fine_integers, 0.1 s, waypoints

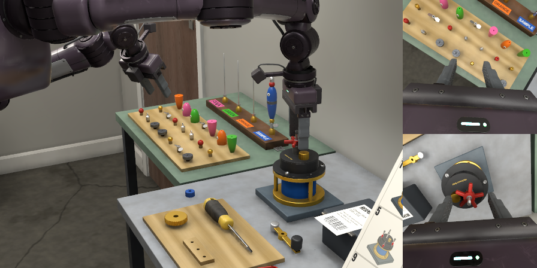R 505 -451 152, 0 0 -100, 66 75 0, 68. L 540 14 164, 52 0 -85, 4 -100 3, 49. Base. Camera -629 -1207 693, 69 63 -36, 67 -75 -4
50509,-45077,15197,11074,29383,-63,6770,53975,1368,16371,30078,778,8521,4924,0,0,0

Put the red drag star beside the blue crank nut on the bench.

50741,-45404,15146,13825,28214,-66,2770,54013,1279,16339,30133,790,8459,4924,16,-56,9
